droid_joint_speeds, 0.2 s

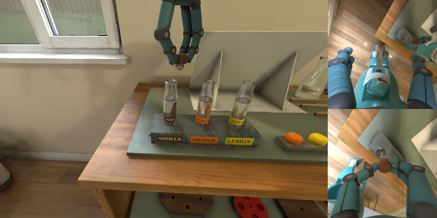R joints 109 68 -94 108 -74 78 -50, 438 -201 233, 0 -1 -100, 33 -94 1, 22, tips 0 -16 144, 12 22 146, -12 23 145. L joints 121 32 -67 71 -69 107 -19, 439 -22 428, 1 0 -100, 0 -100 0, 126, tips 0 75 145, 12 -74 147, -12 -74 147. Torso joints 481. Base. Head -27 31. Camera 188 -41 279, 76 -39 -52, -45 -89 0

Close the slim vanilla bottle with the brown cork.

[0.00, -0.02, 0.00, -0.02, 0.00, 0.00, 0.00, 0.94, 0.000, 0.000, 0.000, 0.000, 0.000, 0.000, 0.000, 0.000, 0.000, 0.00, 0.00, 0.00, 0.00, 0.00, 0.00, 0.00, 0.00, 0.000, 0.000, 0.000, 0.000, 0.000, 0.000, 0.000, 0.000, 0.000, 0.000, 0.000, 0.000, 0.00, 0.00, 0.00]
